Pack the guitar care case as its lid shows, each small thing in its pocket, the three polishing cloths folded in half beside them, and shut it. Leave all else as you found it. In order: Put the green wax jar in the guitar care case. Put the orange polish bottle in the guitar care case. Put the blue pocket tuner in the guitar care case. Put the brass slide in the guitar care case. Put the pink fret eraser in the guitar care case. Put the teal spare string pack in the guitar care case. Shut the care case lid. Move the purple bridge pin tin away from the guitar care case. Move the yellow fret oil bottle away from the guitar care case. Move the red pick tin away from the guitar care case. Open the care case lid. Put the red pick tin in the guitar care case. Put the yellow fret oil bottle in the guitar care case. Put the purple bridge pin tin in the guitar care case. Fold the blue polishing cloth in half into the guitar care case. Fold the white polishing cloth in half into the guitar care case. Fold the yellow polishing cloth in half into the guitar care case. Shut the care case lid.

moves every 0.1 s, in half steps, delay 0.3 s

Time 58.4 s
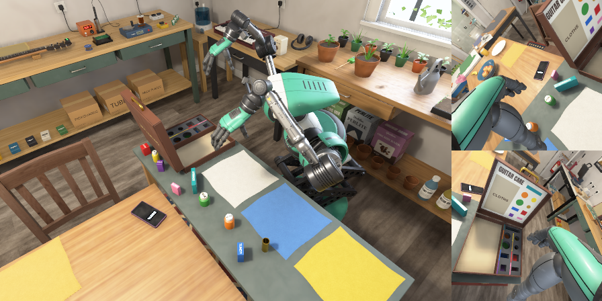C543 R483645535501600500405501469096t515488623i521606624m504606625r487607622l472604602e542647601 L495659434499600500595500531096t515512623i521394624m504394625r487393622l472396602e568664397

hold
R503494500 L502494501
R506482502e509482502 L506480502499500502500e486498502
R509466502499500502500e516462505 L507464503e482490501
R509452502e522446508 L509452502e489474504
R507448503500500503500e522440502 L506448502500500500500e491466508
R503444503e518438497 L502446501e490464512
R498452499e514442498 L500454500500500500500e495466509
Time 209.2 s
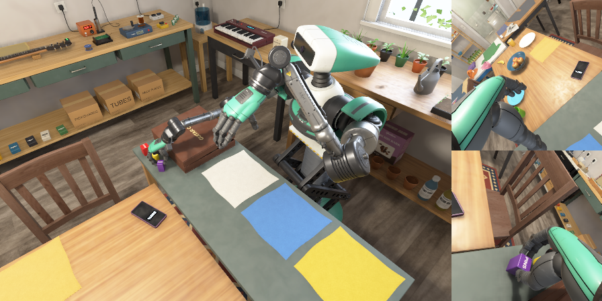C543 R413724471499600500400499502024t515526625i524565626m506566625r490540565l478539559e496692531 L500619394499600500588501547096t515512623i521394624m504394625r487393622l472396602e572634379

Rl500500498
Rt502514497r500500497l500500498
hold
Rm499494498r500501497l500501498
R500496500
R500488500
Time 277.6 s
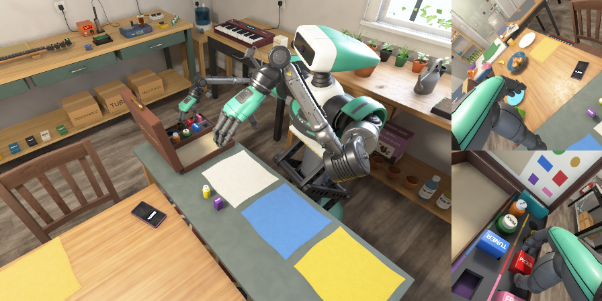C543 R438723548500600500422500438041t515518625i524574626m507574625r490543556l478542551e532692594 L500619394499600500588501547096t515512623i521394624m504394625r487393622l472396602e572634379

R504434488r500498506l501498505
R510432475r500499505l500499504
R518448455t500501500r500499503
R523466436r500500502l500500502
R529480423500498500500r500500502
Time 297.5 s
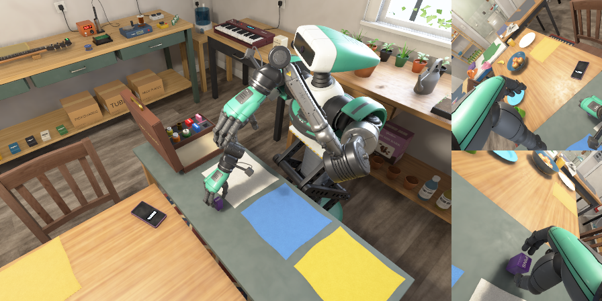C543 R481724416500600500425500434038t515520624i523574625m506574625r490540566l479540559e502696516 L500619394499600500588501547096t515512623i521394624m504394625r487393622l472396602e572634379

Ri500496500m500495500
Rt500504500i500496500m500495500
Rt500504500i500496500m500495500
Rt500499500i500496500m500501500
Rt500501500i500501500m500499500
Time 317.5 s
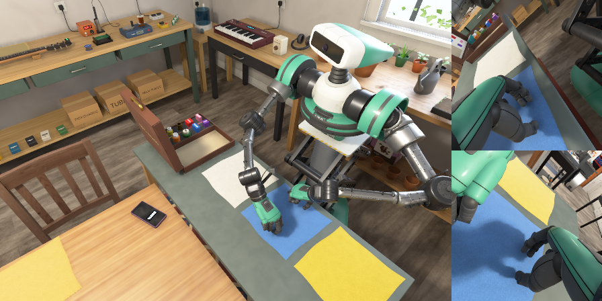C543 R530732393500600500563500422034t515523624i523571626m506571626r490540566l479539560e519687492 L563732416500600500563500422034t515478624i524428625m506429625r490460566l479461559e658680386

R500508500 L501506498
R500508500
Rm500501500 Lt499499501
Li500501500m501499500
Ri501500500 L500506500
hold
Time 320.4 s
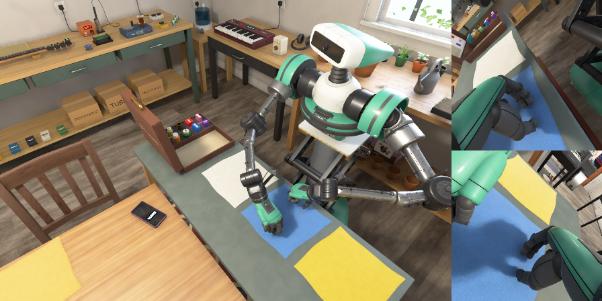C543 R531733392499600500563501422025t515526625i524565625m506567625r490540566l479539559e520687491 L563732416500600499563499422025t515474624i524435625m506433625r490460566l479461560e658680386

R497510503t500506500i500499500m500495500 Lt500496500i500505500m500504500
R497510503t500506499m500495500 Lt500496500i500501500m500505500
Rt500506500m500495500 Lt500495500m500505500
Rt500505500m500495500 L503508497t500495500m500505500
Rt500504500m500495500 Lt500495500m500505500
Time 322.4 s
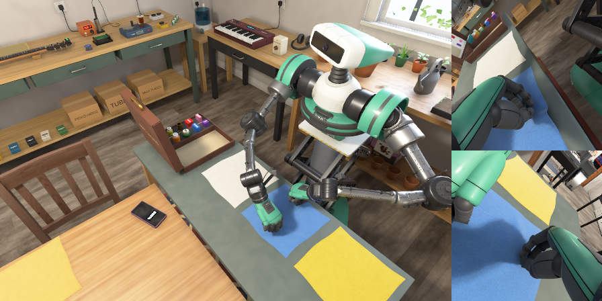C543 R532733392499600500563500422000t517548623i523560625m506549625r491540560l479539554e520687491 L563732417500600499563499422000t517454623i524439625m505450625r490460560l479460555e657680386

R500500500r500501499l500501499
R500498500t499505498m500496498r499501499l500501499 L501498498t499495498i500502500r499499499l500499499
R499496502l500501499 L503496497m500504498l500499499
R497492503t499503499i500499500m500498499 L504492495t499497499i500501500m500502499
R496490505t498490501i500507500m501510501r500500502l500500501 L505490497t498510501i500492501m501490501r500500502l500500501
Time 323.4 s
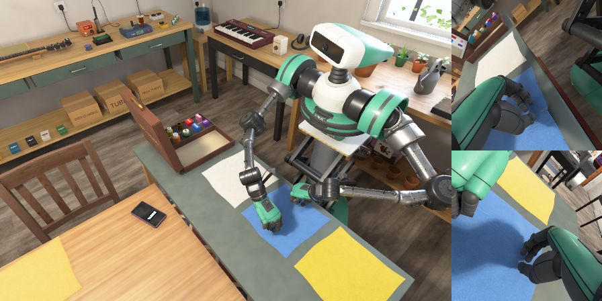C543 R531731392499600500563500422032t515526625i524574626m507571626r490541561l478540554e519687492 L564730415500600499563500422031t515474625i524428626m507429626r490459561l479461555e659679386

Rr500500502 Lr500500502
Rr500500502l500500502 Lr500500502
Rr500500502
Rr500501501
R502502501l501499501 Lr500500501
R502504501l501499501 L500504500
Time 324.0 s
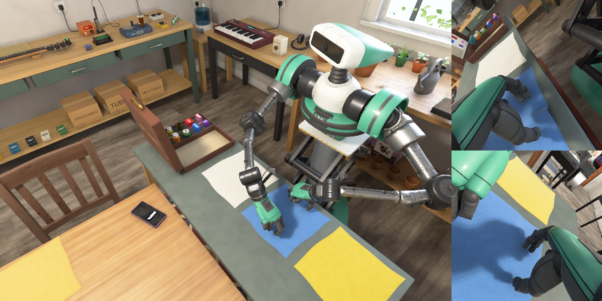C543 R531731392499600500563501422055t515512624i524582625m507582625r490540566l478540558e519687492 L564730415499600500563500422056t514489625i524418625m506418626r490459565l478461559e659679386

R500506500 L500506500
R500508500 L500508500
R500508500 L500508500
R500508500 L500508500
R500508500 L500506500
R500510500 L502508501
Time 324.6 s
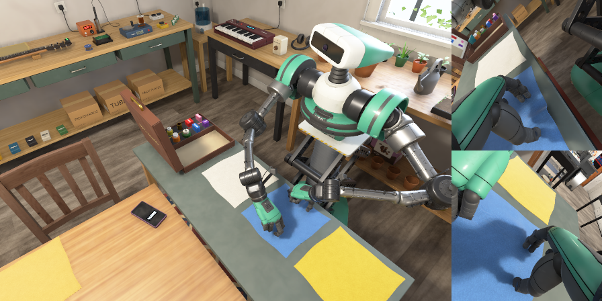C543 R531733392499600500563501422055t515512624i524582625m507582625r490540566l479539559e519688492 L564731415499600500563500422056t514489625i524418625m506418626r490460566l478461559e659679386

R499510502500500500500
R499510502 L500508500t501499500m500499500
Rm499502500 Li500499500
Rt500500501m499502501 Lt501498499
hold
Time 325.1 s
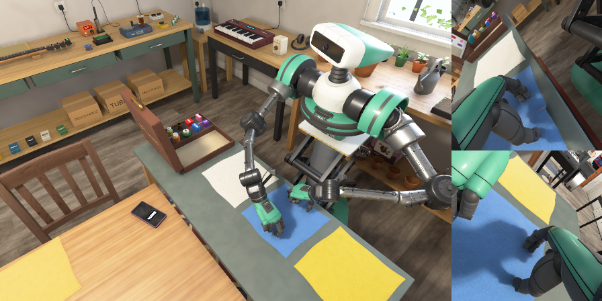C543 R531733392500600499563500422055t515511624i524582625m507581625r490540566l479539559e519688492 L564732416499600499563500422056t514490625i524418625m506418625r490460566l479461559e659680386

Lt502498500
Ri501501500 L501506498i500498500m500498500
Rm500502501 Lt502497500
L500506500
Rm501503501
hold
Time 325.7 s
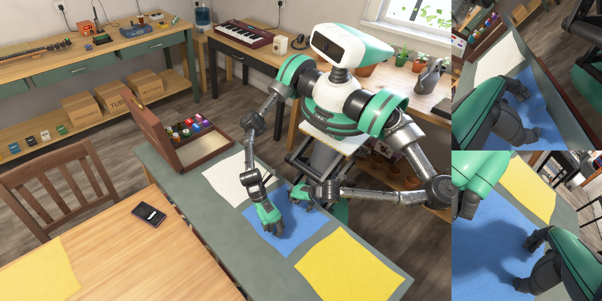C543 R531733392499600499563500423055t515511625i524582625m506581625r490540566l479539559e519688492 L564732415499600499563500422056t514489624i524418625m506418625r490460566l479461559e659680386

Rt500504499i499496500m500496500 Lt501494500i500504500m500504500
R499510502t500509499i499490500m500490500 Lt501489500i500510500m500510500
Rt500511500i500488500m500488500 Lt501487500i500512500m500512500
Rt500512500i500488500m500501500 L500508500t501499500i500512500m500511500
Rt500501500i500499500m500498500 Li500499500m500505500
Rt501507499i499499500m500495499r500500498l500500499 Lt500498500i500502499m500499500
R497508500t501510498i499497499m500491498r500500497l500500497 Lt501492500i500503500m500500499r500500499
Rt501511498l501500497 L503506497t501488499i499505499m500503499r500500497l501500497
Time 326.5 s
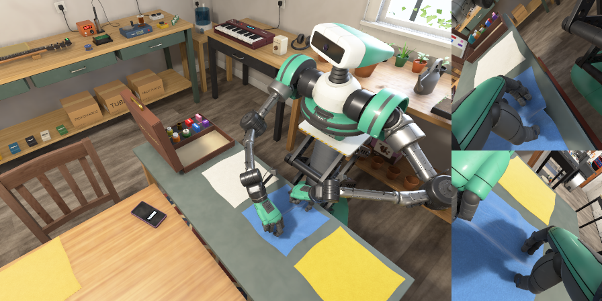C543 R531733392499600499563500422040t515519625i524570625m506578625r490540566l479539559e519688492 L563732416499600500563500422044t515487624i524425626m506431625r490460566l479461559e659680386

R497508500i500495499m500494499r500500497 Lt501487499i499506499
Rt500505499i500495499m500497500r500500497l501501498 Lt501488499i499507499m500504500r500500497
Rt500503499i500495499m500497500r500500497l500500498 Lt501489499i500505500m500503500r500500497l501500498
Rt499494502i500502501m500502502r500500502l500500502 Lt501489499i500504500m500503500l501500498
Ri500502501m500502501r500500505l500499504 Lt501489499i500504500m500503500r500500497l500500498
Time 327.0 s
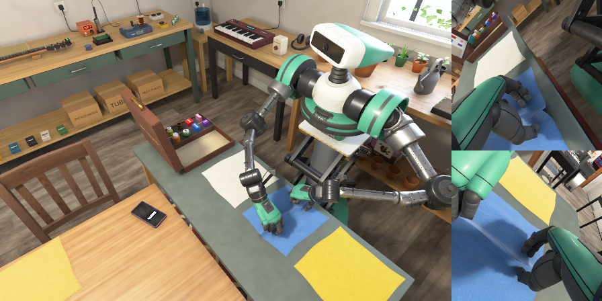C543 R531733392500600499563499423024t516530622i524570625m506569624r490540563l479539556e519688492 L564732415499600499563500422036t515482624i523429625m506433624r490460563l479461557e659679386

Rt500499501i500499500m500500501r500500504 Lt501489498i500504499m500503499l500500498
Rt501507499i499496499m500496499r500501499l500501499 Lt501489498i500504499m500503499r500499497l500500498
Rt501509498i499494499m500495499r500500497l501500497 Lt501489498i500504499l500499498
Rl501500497 Lm500502500r500499498
Rm500497499r500500497l500500498 Li500502500r500499498l500499499
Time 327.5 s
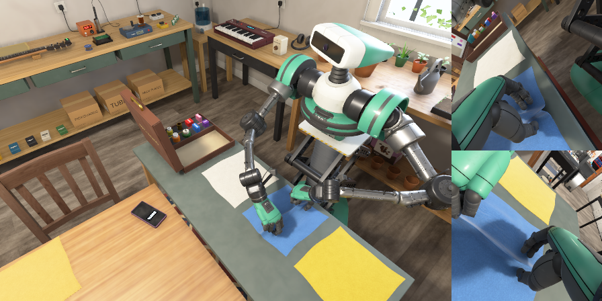C543 R531733392500600499563499423027t515528624i524570625m506569625r490540565l479539559e519688492 L564732415500600499563499422026t515477624i523435624m506438624r490460560l479461554e659679386

Ri500494500l500500498 Lm500502500l500499499
Rt500499501i500496500m500499500r499500497l500500498 Li500501500r500499499
Rt499497502i500497500m500501501r499500497l500501498 L499498502500500500500m500500501
Rt499496501r500501498l500501499 L499494502t500500501i500496501m500494501r500500503l500500501
Rr500502500l500501500 L494492498t499509502i500490502m500487502r500501504l501502505
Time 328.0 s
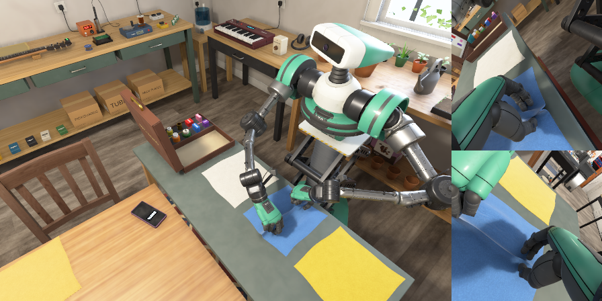C543 R531733392500600499563499423015t516536622i524568625m506563623r491540561l479539555e519688492 L564732415499600499563500422018t515473623i523438624m506441623r490458557l478459552e659680386

Rt500498501r500501502l500500502 L485496493t499512502i501488501m500486501r500502508l500501504
Rr500500503l500500503 L479500488l500501506
Rt500494501i500498500m500503501r500497504l501498504 L476502486i500496500
Rr500498504 L479502488r500500502l501501503
Rt500493501l501499503
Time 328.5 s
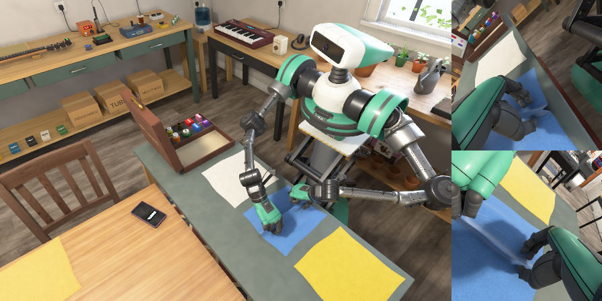C543 R531733392500600499563499422019t515532623i524569626m506564624r490542559l478540554e519688492 L562731415499600499563500422032t515476624i523430625m506430625r490459561l479460555e658680386

Rt500495500i500497499r500500502
R500500500500500500500t500495500r500501501 L500500500
Rr500501501l500501501
Rr500501501
Rt500500501i500501501
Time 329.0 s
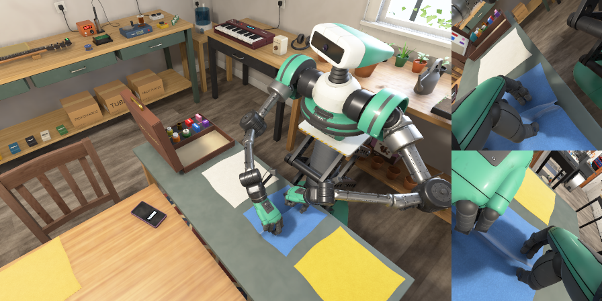C543 R531733392500600499563499423025t515527624i524569625m506567625r490539565l479538559e519688492 L559731412499600499563500422040t515481625i523425625m506426625r490460566l479461559e654682386

hold
Rt500501500
R500502500 L500502500
R500504500 L500504500
R500506500t499501500 L500506500
Rt499502500 L500508500
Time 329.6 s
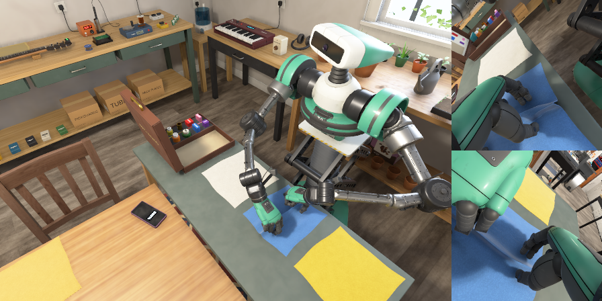C543 R531733392500600499563499423027t515525624i524567626m506567625r490540566l479539560e519688492 L558731412499600499563500422040t515481625i523425625m506426625r490460566l479461559e654682386

Ri500500499
R500508500 L500508500
Rt500502500
Rt500503500
Ri500500501 Lt501499500
Li501500500
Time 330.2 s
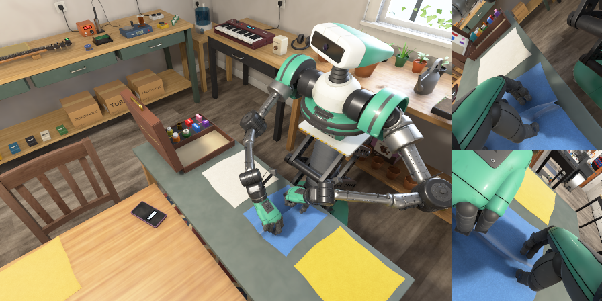C543 R531733392500600499563500422026t515525625i524567625m506567625r490540566l479539560e520688492 L558732412499600499563499422040t515481625i523426625m506426625r490460566l479461559e654682386

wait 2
Rt500506500i500496500m500496500 Lt501496500i500503500m500503500
Rt500507500i500494500m500495500 Lt500494500i500505500m500505500
R498508499502500501500t500502500i500493500m500495500
Rt500502499i500493500m500495500 L500506500t500499500i500505500m500505500
Ri500493499m500495500 Li500506500m500505500
Ri500493499m500495500 Lm500505500
Ri499498500m500495500 Li499507499m500505500
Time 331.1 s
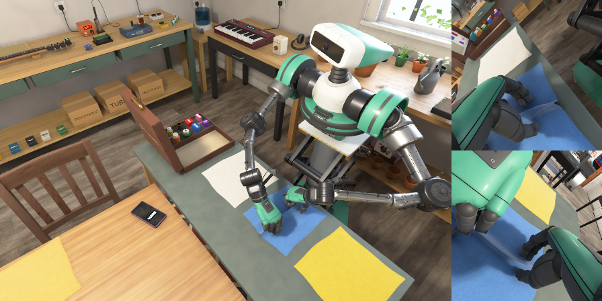C543 R531733392499600500563500423020t515526625i524562626m506562625r490540566l479539560e520688492 L558732412499600499563499422036t514481625i524428626m506430625r490460566l479461559e654682386

R497508503i499498499m500495500 Li499502499m500505500
Rm500494500 Lm500505500
Rm500494500 Lm500505500
Rm500494500 Lm500505500
Rt501507499i499496499m500497498 L500506500i500499500m500505500
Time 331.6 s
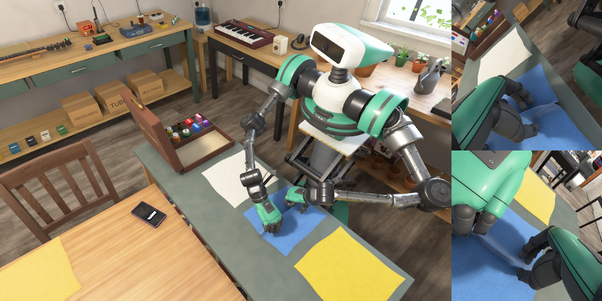C543 R532733392499600499563500423013t515528624i524559626m506553626r490540566l479539560e520688491 L558732412499600499563500422031t515481625i523432625m506439625r490460566l479461559e654682386

Rt502518495i499492497m499492495r500500498l500500498 Lm500505500
Rt503527490i498488495m498488492r500500497 Lm500505500
Rt503526490i498488495m499489494l501500497 Lm500506500
Rr500500497 Lt500496499i500499500m500501499
R500506500i498491497m497488494r500500497l501501497 Lt501485497i500505499m500505497r500500499l500500499
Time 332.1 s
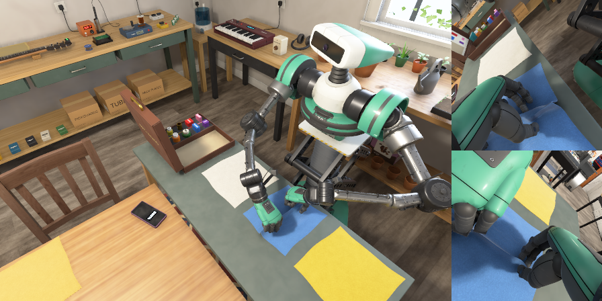C543 R531734392499600499563500423000t516536623i523552623m507548624r490540564l479539558e520688492 L558732412499600499563499422029t515482625i523431625m506445626r490460566l479461559e654682386

Rt502522490m499488493 Lt502475494i499510498m499510494r500500497l500500498
Rt502523490i497490496r500500497l500500498 Lt503469490i499514496m499513493l501500497
Ri497490496m498487493l500500498 Lt502478493i499513497m499510495r500500497
Rt501524490i497489496r500501497l500500498 L501504498i499508498m499510496r500500497l501499497
Rl500501498 L501506498t501484494i499505499m498511495
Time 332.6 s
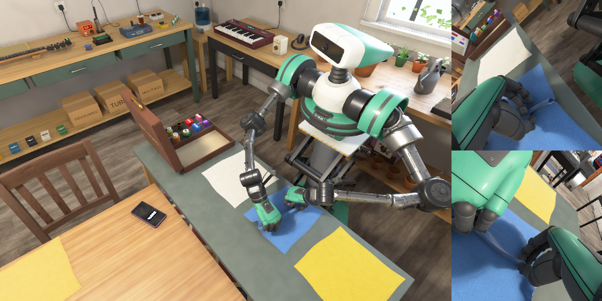C543 R531734392499600499563500422000t517538623i523551624m507547624r491540560l479540555e520688492 L558732412499600499563500422003t516463621i523438623m506452622r491460563l479461557e654683386

Rt501525489i498489495 Lt501484494i499505499m499512495r500500497l500500498
Rt501526489i498489495r499501499l500501499 Li499506499m501512495r499500497l500500498
Ri497489495r499501499l500501499 Lt500484493l500500498
Rt501526489 L503506500t500483493i499508498m499513494r500499498l500499498
Rr500501499
